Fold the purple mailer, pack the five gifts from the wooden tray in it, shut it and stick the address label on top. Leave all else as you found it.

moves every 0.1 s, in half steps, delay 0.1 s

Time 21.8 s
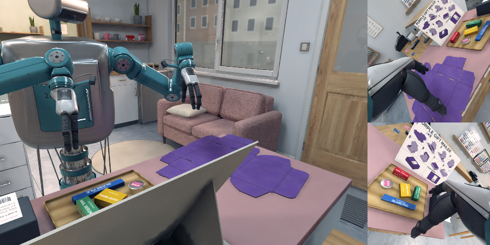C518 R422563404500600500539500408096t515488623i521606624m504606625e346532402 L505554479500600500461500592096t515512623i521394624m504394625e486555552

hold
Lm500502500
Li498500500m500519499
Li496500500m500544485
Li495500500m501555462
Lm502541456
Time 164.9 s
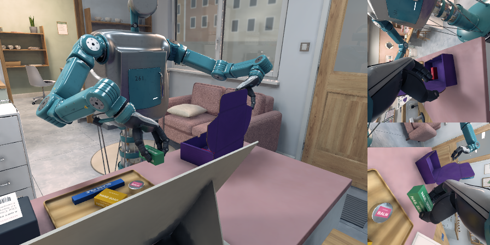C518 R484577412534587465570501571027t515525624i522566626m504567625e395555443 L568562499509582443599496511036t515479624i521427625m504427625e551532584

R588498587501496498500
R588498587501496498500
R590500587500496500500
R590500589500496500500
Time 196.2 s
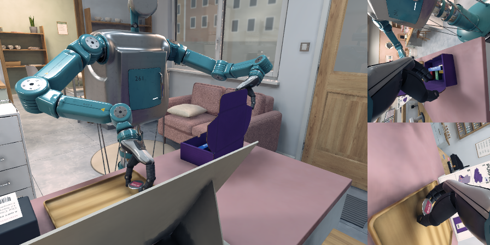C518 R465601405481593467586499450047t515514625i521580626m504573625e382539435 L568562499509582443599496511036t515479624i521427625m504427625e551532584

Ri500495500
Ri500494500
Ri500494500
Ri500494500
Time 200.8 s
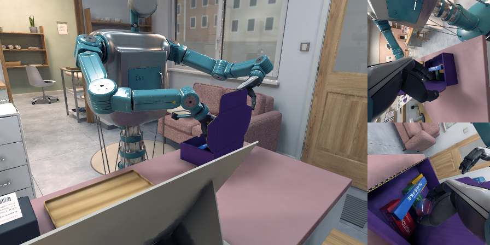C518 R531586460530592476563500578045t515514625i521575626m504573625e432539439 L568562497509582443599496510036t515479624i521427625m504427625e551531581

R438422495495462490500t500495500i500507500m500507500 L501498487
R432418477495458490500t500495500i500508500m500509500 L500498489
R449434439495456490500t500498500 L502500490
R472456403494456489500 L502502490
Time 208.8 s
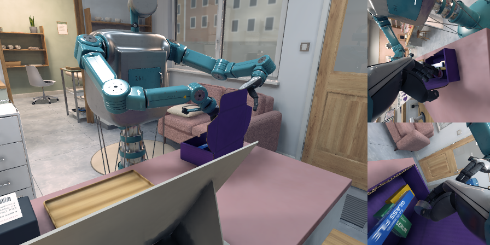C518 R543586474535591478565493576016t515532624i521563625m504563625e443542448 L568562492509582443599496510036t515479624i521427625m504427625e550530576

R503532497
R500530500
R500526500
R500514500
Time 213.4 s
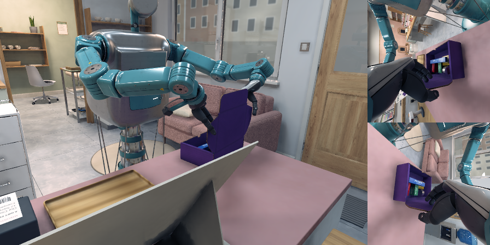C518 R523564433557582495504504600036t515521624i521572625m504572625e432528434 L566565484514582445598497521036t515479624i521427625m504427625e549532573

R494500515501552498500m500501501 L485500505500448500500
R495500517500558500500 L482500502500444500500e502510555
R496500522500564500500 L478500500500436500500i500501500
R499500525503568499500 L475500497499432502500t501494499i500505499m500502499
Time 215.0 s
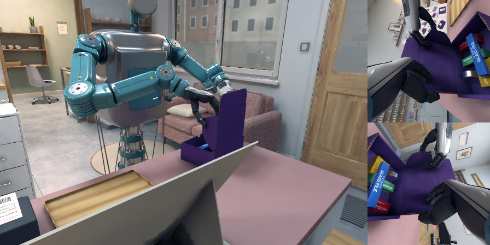C518 R523562447535581453593476529038t515520625i521573625m504572625e418542436 L552562481553581474512524596040t514483625i521428626m504428625e541550585

R497506507495486491500m500495500 L494508509491512494500i500506500m500505500
R495506507497492490500i500496500m500495500 L494506509491508496500i500505500m500506500
R497506503501500492500t501502500i500496500m500495500 L498504506492500499500t501499500i500504500m500505500
R499504502504504491500i500496500m500495500 L497504501491494501500i500505500m500505500
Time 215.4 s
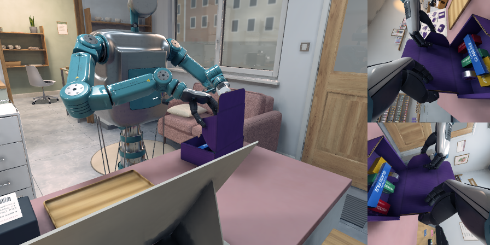C518 R523563448542578453590473535034t514519625i521568625m504567625e415543436 L552563482553578467518527594033t514481624i521434626m504433625e540551590

R499502502504504491500i500496500m500495500 L497502501490494503500i500505500m500506500
R499502504504506491500i500496500m500495500 L497502501490494503500i500505500m500505500
R497504501503506493500i500496501m500495500 L497502501490494503500i500506500m500505500
R499504502504506491500i500496501m500494500 L497504501490494503500i500505500m500506500
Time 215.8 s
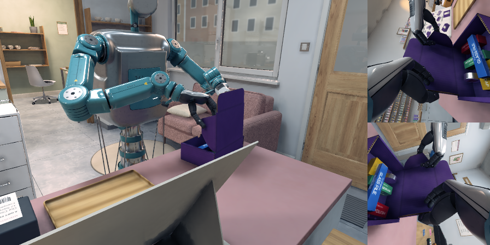C518 R523563448546576454589465530027t514519625i521563625m504560626e412548438 L551563483554576464513535593026t513482624i521441626m504440626e537555592

R501502503504506491500i500495500m500494500 L496502499490494503500i500506500m500505500
R506502507504508489500i500493500m500494500 L495502491488492502500i500506500m500506500
R512502509506510485500i500493500m500495500 L494502487486490503500t503489499i500505498m500502499
R516502508507510483500i500493500 L494502483481490503500t504472494i499514493m500506496
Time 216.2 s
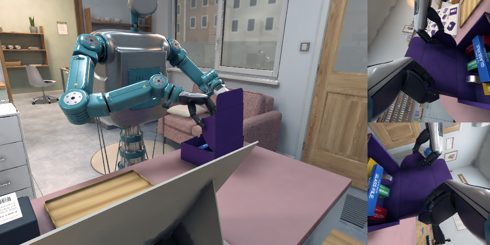C518 R523564449549574454587458525020t514519625i521557626m504552626e412553441 L550564482554574460508542590020t513482624i521448626m504447626e533559591

R520502508507512481500t502514498i500493497m500497498 L495500479480488503500t506459485i498521487m500510493
R523500507507512481500t504529492i499486492m501494495 L497500475481488503500t505462483i498519488m500510494
R522500504507512481500t505540484i498480487m501489493 L499496476481488503500t506466483i498518489m501514493
R520496504507510483500t505537483i498483489m501489493 L500496478481490503500t507467484i498521488m502515493
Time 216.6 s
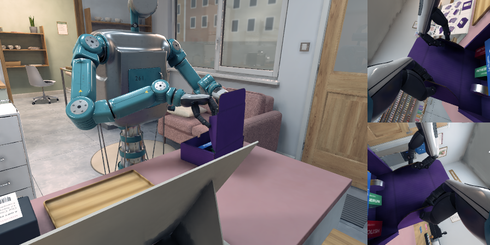C518 R528564451554570453583446515001t514531623i521545622m505549624e414560449 L550564477556570456499554584000t513467622i520456622m503449623e525566588

R517496505505508487500t506535484i498481489m501486493 L498498482486492503500
R515496506i498480489m501485493 L497498486491496501500i498523486
R510498506i498479488m502486493 L495498490t508466483
R498498506497494503500t507535483i498479487 L496498500503506499500
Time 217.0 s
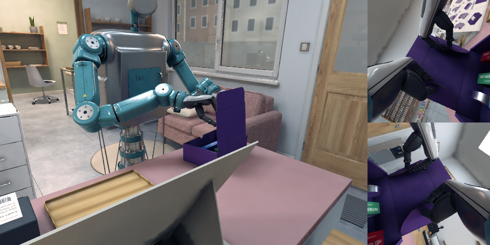C518 R530564450556568452580440509000t513532623i520545623m504547624e416563452 L550563475557568454494560580000t512467622i520456623m505452624e521569585

R485498505496490509500 L494500515512510498500
R474498500493486517500 L496500526519514497500
R466498493491484522500 L501500535524518494500
R465498484490482524500 L511500537526518495500
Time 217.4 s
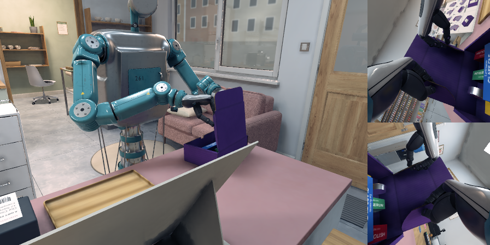C518 R527564451553571453584449517000t513532623i520543622m504547625e413556445 L550564478556571456501552586000t512467622i520457622m505451624e529563590

R468500477490484524500i498483489m501486491 L518502535526514495500i498519488
R480500479494492515500i499485490m501484489 L515502523516508498500m500515491
R492498488498498506500t511536483i499487492m501482488 Lt512466484i498516490m500517490
hold
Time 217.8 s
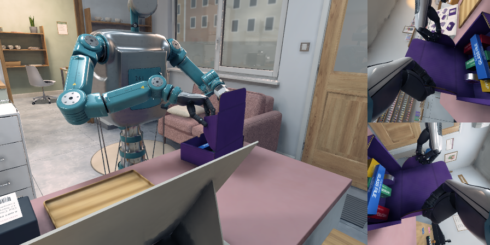C518 R522564448548575454588461528000t510532622i520539620m505550626e410550439 L551564484554575461511539591000t509467622i520460621m505448625e536557594

R497498492 L507500505t513466483m500518488
Rt509528489i499491495m500484491 Lt511473489i499512493m500514492
R494498489t503510497i500497498m500494497 L510500506t504490498i499504498m500505498
R493498486t500499500i500501500m500500499 L515500510t500501500i500499500m501500500
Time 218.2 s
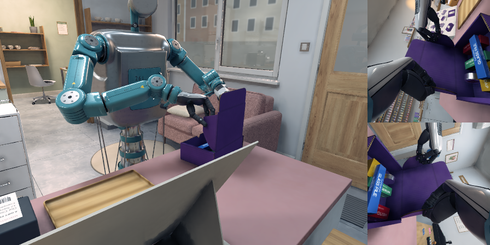C518 R521564448548575455588461529000t510532623i520540621m505551626e409549438 L551564484553575461512539591000t509467622i520460621m504448626e536556594

R494500487t501499500i500502500m500501500 Lm501499500
R494496493t502499500i500503501m500501500 L503496508t502501499i501498500m500499499
R481480510t502499499i500503500m500501499e492490493 L487480516t502501499i501497500m500499499
R471462525500504500500t503497500i500509502m500505499 L472464528501498503500t503504500i501490501m500494499
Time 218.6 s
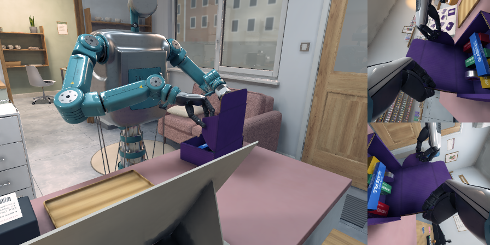C518 R520564447548575454588461528003t508529623i520541620m505554627e408549438 L552564486554575461511539591003t507470622i520459621m505445626e536556596

R477446532508512501500t506498501i500514503m499510499 L477460536499496514500t506510501i501480503m500486499
R494434532517522500500t507499502i501515504m499509499 L492468536495492530500t508516502i501474504m499482499
R520422531525532501500t506501501i501511503m499504499 L509480532491488544500t506519502i500473503m499480500
R538412528532540502500t502503501m499500500 L521488528489486554500t502511501i500480501
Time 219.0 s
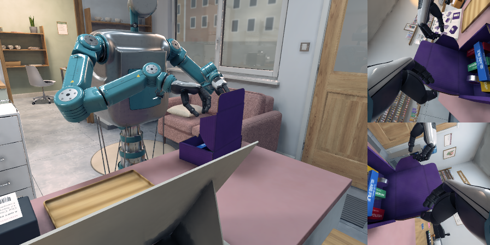C518 R516553452544578455590460518017t513526624i520554623m505562625e412547437 L548557492546580462504541591028t513480623i521440624m505432625e538554600

R552410525536544501500t500505500i500503501m500498500 L528490528488484558500t500503500
R564418519537546499500t499505500 L529492529488484558500t499497500i500495500
R575440506536546501500i500501500m500499500e616438539 L529494529488486558500
R580460493536544501500i500501500e589418525 L530494527488486558500
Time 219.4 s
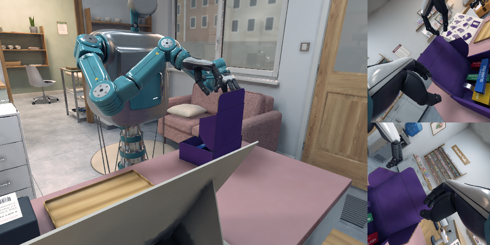C518 R526535458531589465590461479016t515530624i521561625m504562625e439542445 L552555498515589458476545586054t515489624i521420625m505419625e538552606

R570476487536544501500e565416515 L526496526489484556500t500499500
R551488486532542500500e547434517 L525496525489484556500t500499500
R528496489520528499500e525466512 L522498521488486558500
L521500519488486558500
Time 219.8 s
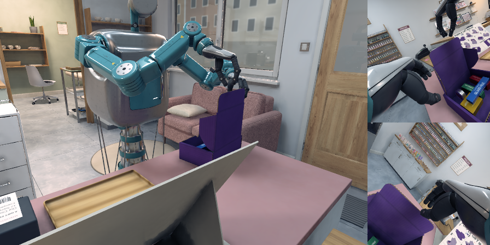C518 R540529457520596481577473442014t515532624i521561625m504562625e455526450 L556553504482585450449536578053t515487624i521420625m505419625e537550612

R501500498 L517502517491486556500
L516502515489484556500
L515502512488484558500
L511504511489486554500
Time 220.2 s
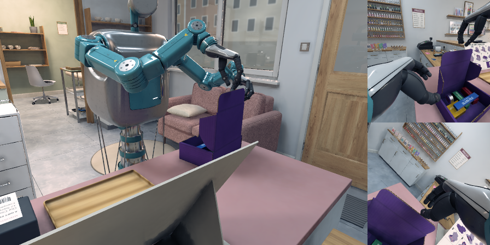C518 R541529456520597483574474438014t515532624i521561625m504562625e456524451 L560553508453563438428512568052t515487624i521420625m505419625e534553615

L504502506494492532500
hold
L500500500499500502500
L500502500500500500500
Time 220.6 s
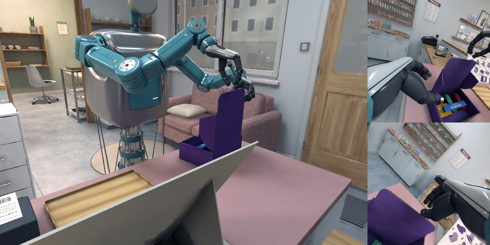C518 R541529456520597483574474438014t515532624i521561625m504562625e456525451 L560552509445550433423500564052t515487624i521420625m505419625e533554615

R500502500t500502500i500498500m500497500
R499508502500498500500t500504500i500495500m500495500 L500500500
R500516504501496498500t500504500m500495500
R500520504t500504500i500495500m500495500
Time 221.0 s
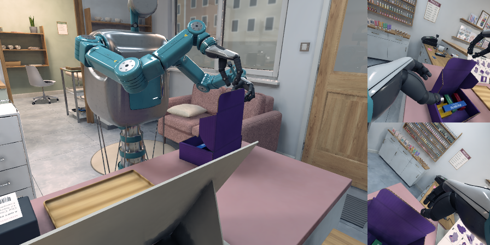C518 R541530457520597484575474439009t515534624i521558625m504558625e455526450 L560553509445550433423500564052t515487624i521420625m505419625e533554615

R499520502t500504500i500495500m500495500
R497520501t500504500i500495500m500495500
R493518506498500499500t500504500i500495500m500496500
R471514523491500490500t500504500
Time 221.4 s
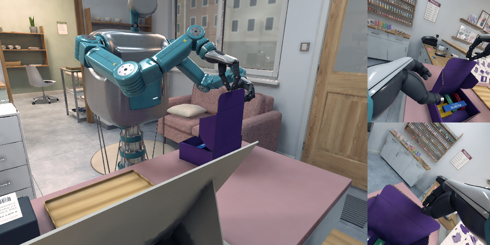C518 R541534457521597484575474440000t515538624i521553626m504553625e454528450 L560553509445550433423500564052t515487624i521420625m505419625e533554615

R450514540484500481500t500504499i500496499m500498499
R444526544480500475500t501506498i499495498
R450540538477502471500m500498499
R462560530472502467500e449556493
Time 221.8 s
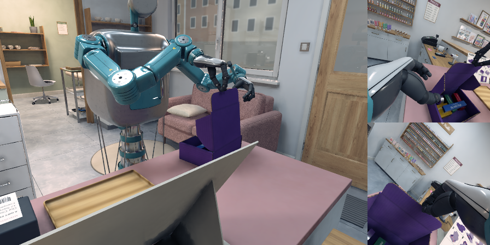C518 R533536464534591474571458443000t515541624i521551626m504551625e448536449 L560552509445550433423500564052t515487624i521420625m505419625e533554615

R472580521469502464500i500496498e444558495
R483596510470500467500
R495588502471500465500
R504574495474500468500
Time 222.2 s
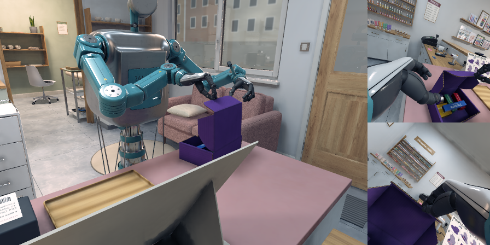C518 R527548468555571456555429456000t515542624i521551625m504552625e437547448 L560553509445550433423500564052t515487624i521420625m505419625e533554615

R516564487477500471500e482526512
R516542487485500483500
hold
Rt501505498i500496499m500497499
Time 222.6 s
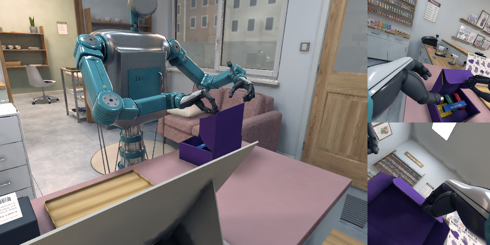C518 R529559467567550446539413469000t515542624i521551625m504552625e433554450 L560553509445550433423500564052t515487624i521420625m505419625e533554615

Rt501506498i499494498
R501504498t501507498m500496499
R496504499509498504500t502505498i499496498m500498499 L503502499499500502500t500505500i500495500m500496500
R486500499531496514500t501491501i501510501m500512501 L506506496496500505500t500509500i500491500m500491500
